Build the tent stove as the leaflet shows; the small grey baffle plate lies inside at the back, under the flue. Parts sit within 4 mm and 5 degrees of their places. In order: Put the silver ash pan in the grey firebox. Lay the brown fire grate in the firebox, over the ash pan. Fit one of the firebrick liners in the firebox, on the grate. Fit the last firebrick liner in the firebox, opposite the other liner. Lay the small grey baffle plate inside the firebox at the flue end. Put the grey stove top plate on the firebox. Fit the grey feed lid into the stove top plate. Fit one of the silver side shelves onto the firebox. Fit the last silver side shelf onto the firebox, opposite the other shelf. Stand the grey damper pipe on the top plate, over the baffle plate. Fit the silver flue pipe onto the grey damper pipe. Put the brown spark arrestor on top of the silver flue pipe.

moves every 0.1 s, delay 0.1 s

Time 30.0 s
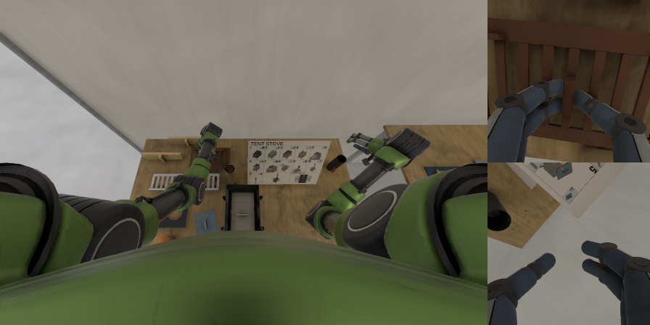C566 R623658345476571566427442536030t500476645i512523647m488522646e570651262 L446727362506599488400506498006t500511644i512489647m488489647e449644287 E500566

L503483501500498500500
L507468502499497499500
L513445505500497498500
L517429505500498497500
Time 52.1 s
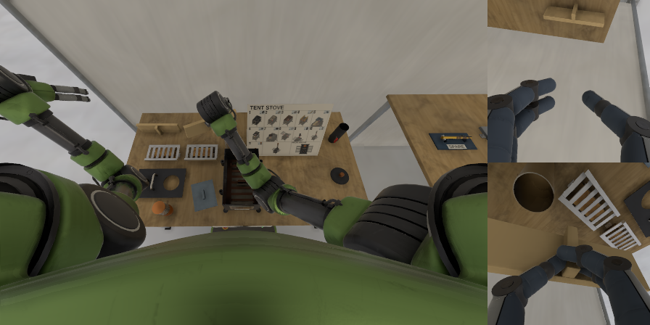C566 R468644361463591520441494419000t500491643i512496640m488514647e525642282 L356604360513575564401513505030t500524645i512477647m488477647e401632289 E500566

R525472443500466500500
R525475443500465500500
R526478444499465500500
R526483444499465500500
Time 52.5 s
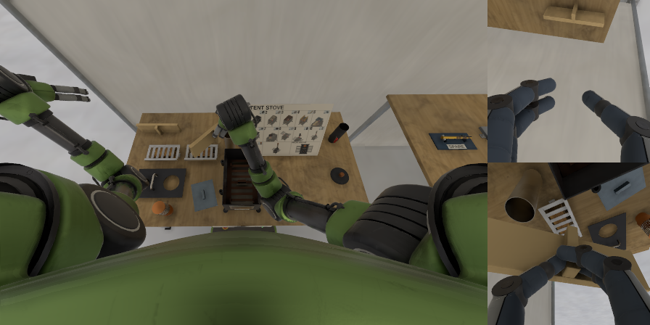C566 R476635343459591505476495403000t500490643i512496640m488514647e531646276 L356604360513575564401513505030t500524645i512477647m488477647e401632289 E500566

R525488445499466500500
R525497445499466500500
R523508448499467501500
R519526458499473501500
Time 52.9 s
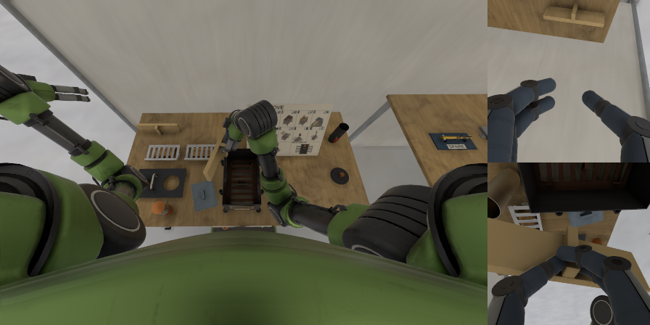C566 R484631324461591489515494401000t500490643i512496640m488514647e537649271 L356604360513575564401513505030t500524645i512477647m488477647e401632289 E500566

R513540471499481501500t500518492m500466479
R507543484499489500500
R504535493
R501521498500499501500
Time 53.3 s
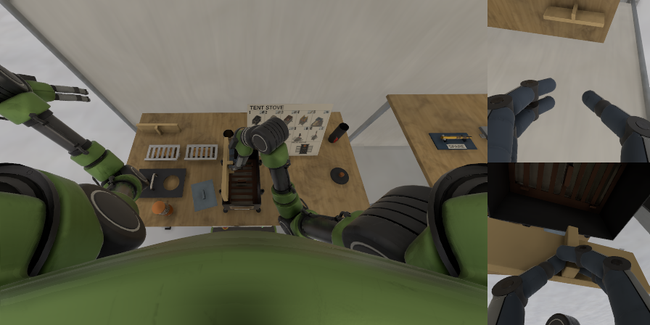C566 R489641313465591478540494409000t500490644i512496640m488514647e547653259 L356604360513575564401513505030t500524645i512477647m488477647e400632290 E500566

hold
hold
hold
R501499499500500500500
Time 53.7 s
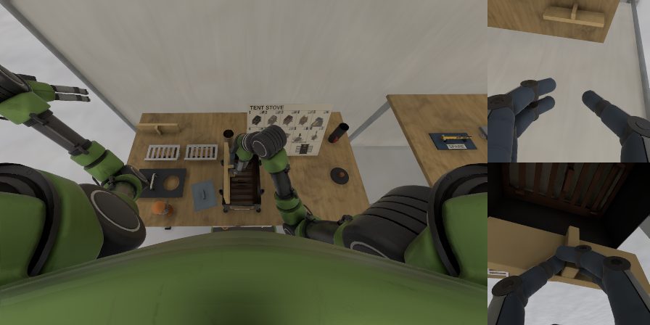C566 R489647312464591478541494409000t500490644i512495640m488514646e550653254 L356604360513575564401513505030t500524645i512477647m488477647e401632289 E500566

hold
R501499499501500500500
R502498499504501501500
R502498498507502501500
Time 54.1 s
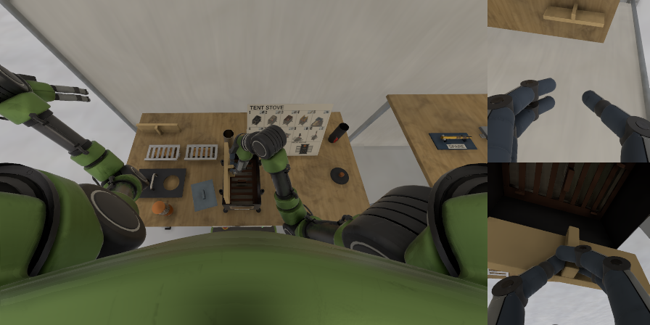C566 R489647312465591478541494409000t500490644i512495640m488514646e550653254 L356604360513575564401513505030t500524645i512477647m488477647e401632289 E500566

R502498497510503501500t500520491m500466478
R502498496511503501500
R502498497510503501500
R501503497507502501500
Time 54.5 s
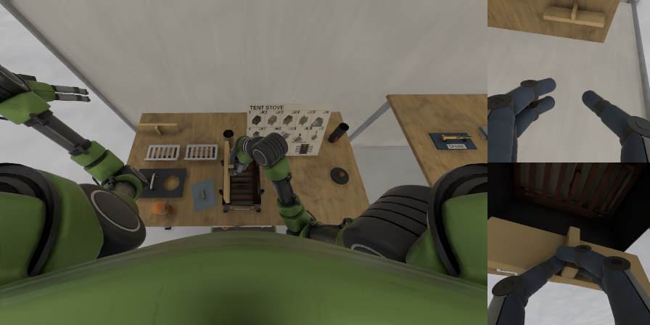C566 R489647312463592489538505408000t500489644i512495640m488513646e553653250 L356604360513575564401513505030t500524645i512477647m488477647e401632289 E500566

R501513498
R501525498
R501533499
R501537499
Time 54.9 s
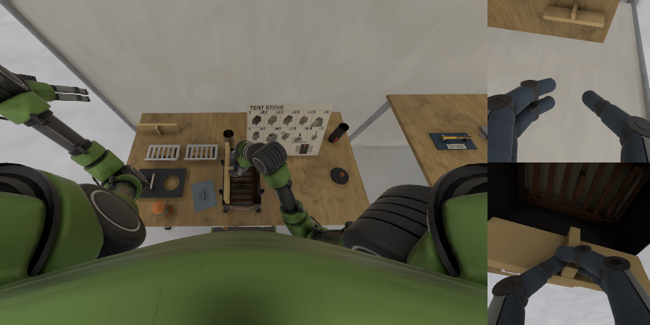C566 R489652312463593494537509407000t500489644i512495640m488513646e557653244 L356604360513575564401513505030t500524645i512477647m488477647e401632289 E500566

R501539499
R500537499t500522489m500468480
R498534498t500525487i500495497
R497530498t500528485m500470483
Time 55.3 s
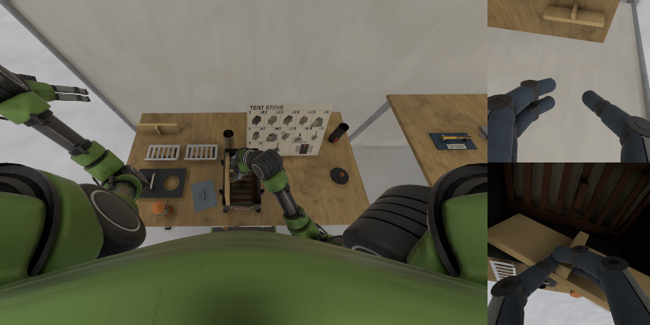C566 R489664312462592493536508407000t500484647i512492638m488510644e561653237 L356604360513575564401513505030t500524645i512477647m488477647e401632289 E500566

R495526498t500530484i500498499m500472485
R495530498t500533480m500478494
R495533499
R496534500
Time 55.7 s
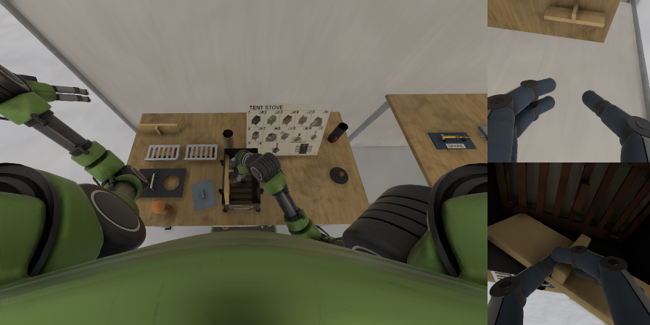C566 R487669313461592494536509407000t500485646i512491638m488514642e562652237 L356604360513575565401512505030t500524645i512477647m488477647e400632291 E500566

R497532500m500472491
R498527501t500526485m500467488
R498521501
hold
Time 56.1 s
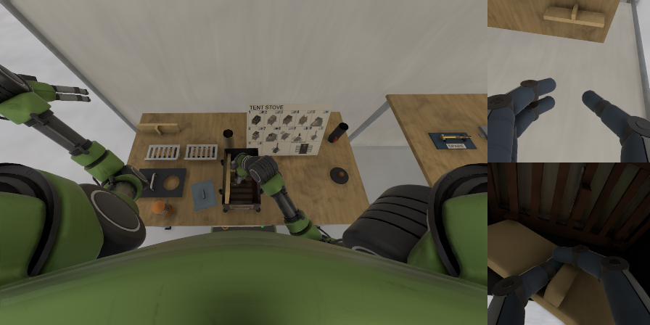C566 R487675312461592492537508407000t500492643i512492638m488522648e563652235 L356604360513575564401512505030t500524645i512477647m488477647e400632290 E500566

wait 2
R499509500502500499500
R500506500
R501502500501500500500
R502499499501500500500
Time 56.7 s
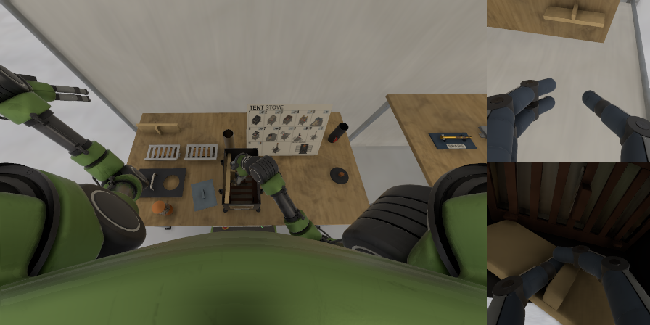C566 R487675312461592491537507407000t500492643i512492638m488521648e564652235 L356604360513575564401512505030t500524645i512477647m488477647e400632290 E500566

R501499499501500500500
R501499499
hold
hold
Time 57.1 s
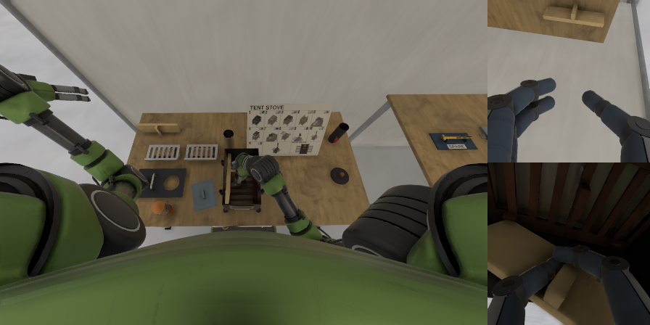C566 R488675311461591490537506407000t500491643i512492638m488521649e564652234 L356604360513575564401513505030t500524645i512477647m488477647e401631290 E500566

hold
Rt500519490i500497499m500473490
Rt500507497i500499500m500491498
Rt500499500i500501500m500501500
Rt500498500i500502500m500502500
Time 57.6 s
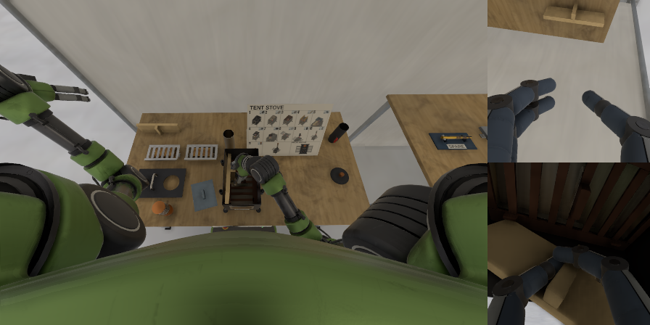C566 R487674311461592491537507407000t500491643i512492638m488521649e564652234 L356604360513575564401513505030t500524645i512477647m488477647e400632290 E500566

Rt500497500i500504501m500504500
Rt500497499i500506501m500504499
Rt500488501i500519506m500508498
Ri500521508m500505498
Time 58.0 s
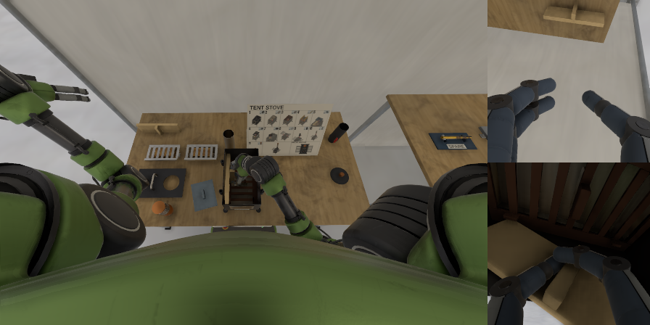C566 R487674311461592492537507407003t500488643i512493637m488524649e564652234 L356604360513575564401513505030t500524645i512477647m488477647e401632290 E500566

Rt500489502i500525508m500500498
Ri500517504m500497499
Rt500497501i500512502
Rm500498500
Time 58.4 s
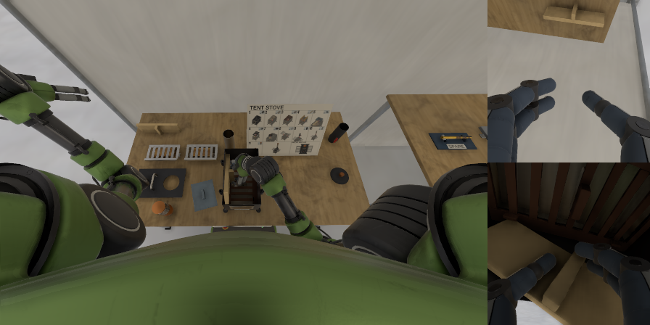C566 R487675311461592492537508407029t500476645i512518645m488527647e564652233 L356604360513575564401513505030t500524645i512477647m488477647e400632290 E500566

hold
R503497498499500500500m500499500
R505495497497500500500
R505493499492500500500
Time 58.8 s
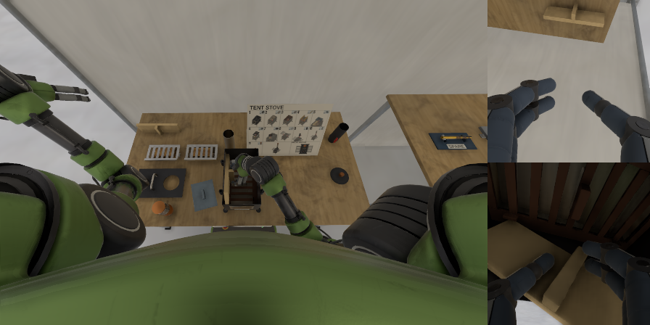C566 R488674311461592492537507407033t500475645i512524646m488525647e564652233 L356604360513575564401513505030t500524645i512477647m488477647e401632290 E500566

R504492502488500501500
R502491505483499501500
R501490506481499501500
R500489507480499501500
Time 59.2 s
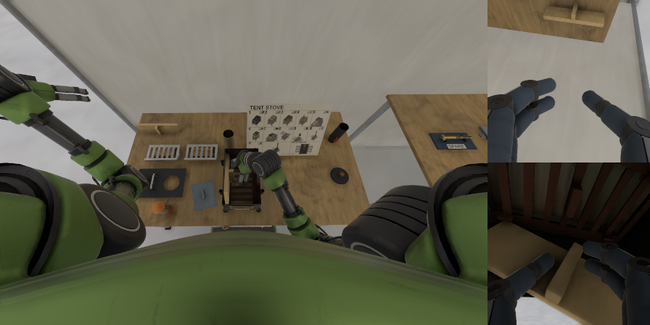C566 R489672312460590481537497407033t500475645i512524646m488525647e560653238 L356604360513575564401513505030t500524645i512477647m488477647e400632290 E500566

R500489507481499501500
R500490506483499501500
R500492504486499500500
hold
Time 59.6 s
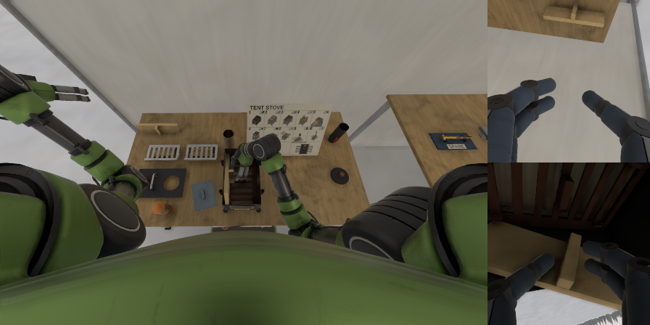C566 R489669313460584463538479410033t500475645i512524646m488525647e554654249 L356604360513575564401513505030t500524645i512477647m488477647e401632289 E500566

R501498500496500500500
hold
hold
hold
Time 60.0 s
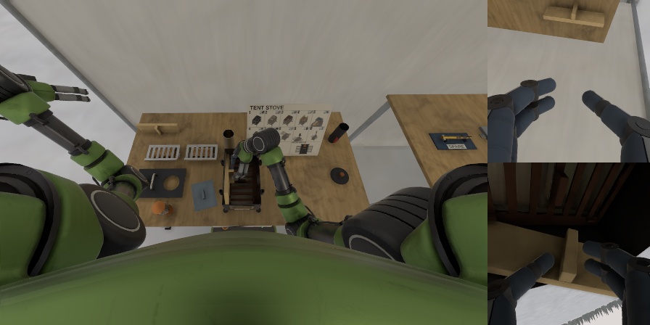C566 R489667314460579455539470413033t500475645i512524646m488525647e552653253 L356604360513575564401513505030t500524645i512477647m488477647e401632289 E500566

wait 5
R499499499t500505500i500496501m500495500
R498498499
R498498499t500505500i500496500m500495500
Rt500505500i500494500m500495500
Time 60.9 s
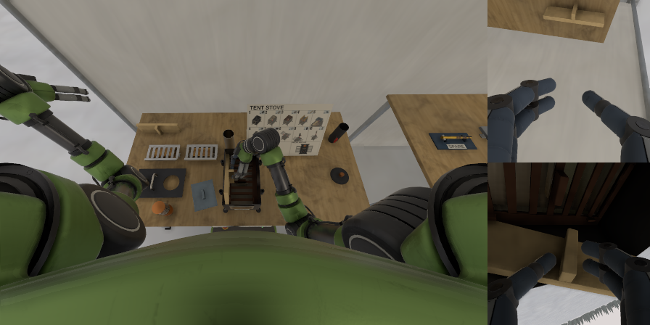C566 R488667314460580455539470413027t500478646i512522647m488522647e552653253 L356604360513575564401513505030t500524645i512477647m488477647e401632289 E500566

R500499499t500505500i500494500m500495500
Rt500505500i500495500m500495500
Rt500505500i500494500m500495500
Rt500505500i500494500m500495500
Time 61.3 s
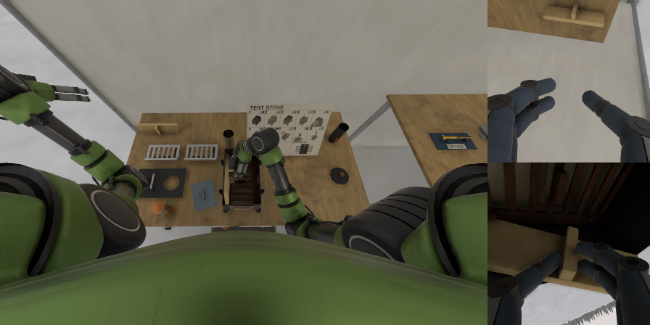C566 R488667314460580455539470413015t500484646i512516647m488516647e551653253 L356604360513575564401513505030t500524645i512477647m488477647e401632289 E500566

Rt500501500i500494500m500495500
Rt500499500i500494500m500499500
Ri500494499
Rt500503499i500499499m500497499
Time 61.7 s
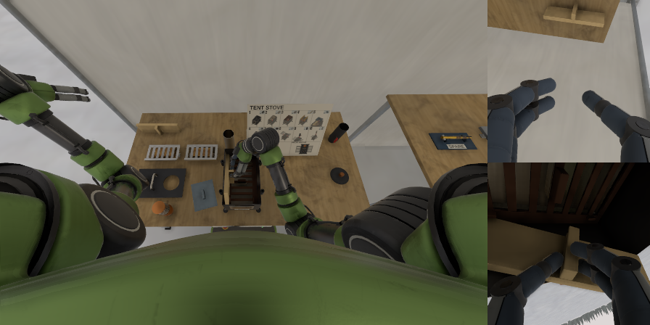C566 R488667314460579455539470413010t500485646i512510647m488514647e551653253 L356604360513575564401513505030t500524645i512477647m488477647e401632289 E500566

R501496499t500515494i500492496m500489496
R501492499t500523489i500487493m500482492
R501488499t500523488i500486493m500481491
R501488499t500522488i500487494m500478490
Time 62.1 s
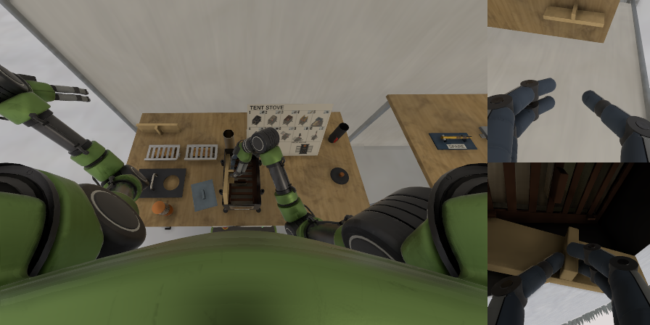C566 R488666314460580455538470413004t500488645i512505645m488513647e551653253 L356604360513575564401513505030t500524645i512477647m488477647e401632289 E500566

R501491500t500523487i500487493m500476488
R500494500t500525485i500485492m500474487
R501496500t500527484i500484492m500472486
hold
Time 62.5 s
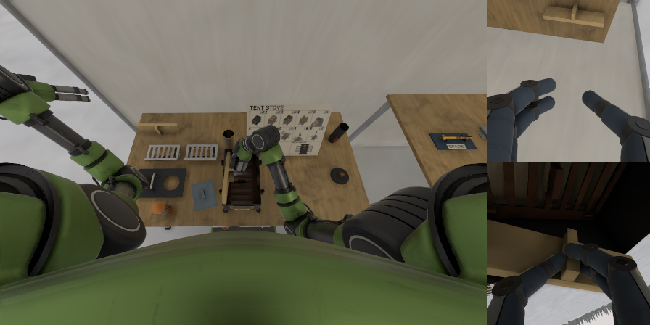C566 R488663314460580455538470413003t500489644i512504645m488513647e551653255 L356604360513575564401513505030t500524645i512477647m488477647e401632289 E500566

Rm500472485
hold
R501497500 L501497499
R501490500e500491500 L501490499e500491500
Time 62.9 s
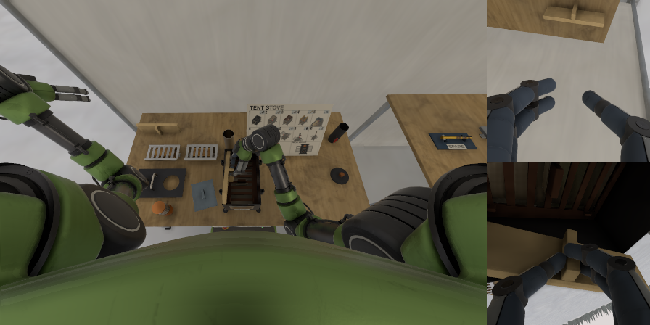C566 R488663314460580454539470413002t500490644i512503645m488514647e551653255 L356604360513575564401513505030t500524645i512477647m488477647e401632290 E500566

R501481500e500482500 L501481499e500482500
R501473500e500474501 L501472499e500474501
R501470499e500472501 L501470498e499472501
R501472499e500473500 L501472498e500473500
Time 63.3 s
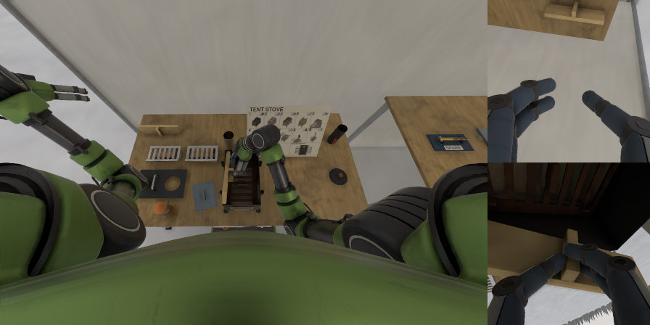C566 R488663314460580454539470413002t500490644i512503645m488513647e551653255 L356604360513575564401513505030t500524645i512477647m488477647e400631290 E500566

R500479499i500487493m500471484e500477499 L501479499e502479499
R500489499
hold
R501498499
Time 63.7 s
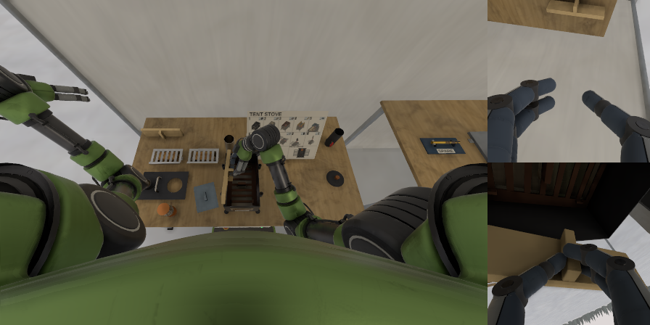C566 R488663314460580455538470413001t500490644i512503644m488514647e551653255 L356604360513575564401513505030t500524645i512477647m488477647e401632289 E500566

hold
hold
Rt500525485i500488494m500470483
hold
R503498498503502500500
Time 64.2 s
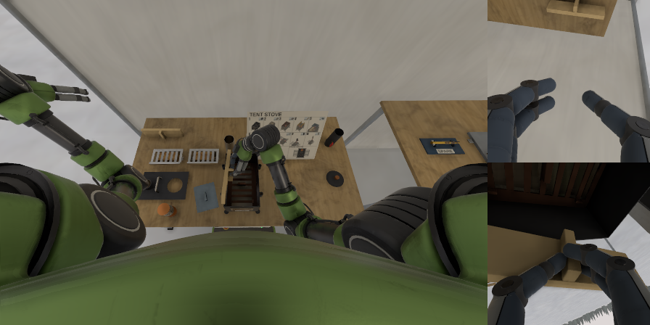C566 R488663314460580455538470413001t500490644i512503644m488514647e551653255 L356605360513575564401513505030t500524645i512477647m488477647e401632289 E500566

R506497496506504499500
R510496494510507498500
R513495492513510497500
R515494491515512496500
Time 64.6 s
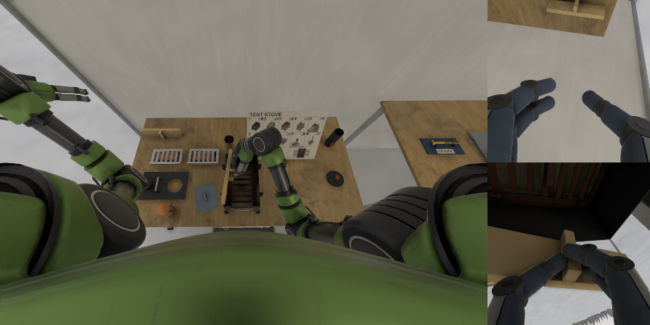C566 R489663313459582461535474410001t500490643i512502644m488514647e552653251 L356605360513575564401513505030t500524645i512477647m488477647e401632289 E500566

R516494491516512495500
R516494492516512495500t500525486i500489495m500469482
R515494492516512495500
R513495493514510496500
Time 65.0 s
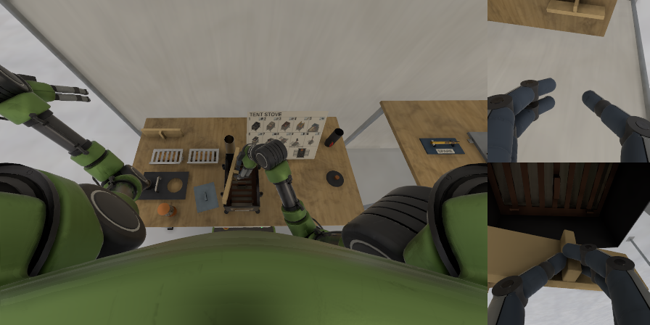C566 R494661311460590482521489403001t500490644i512502644m488514647e558653241 L356604360513575564401513505030t500524645i512477647m488477647e401632290 E500566

R511495493512508497500
R508497496508505498500
hold
R502499499
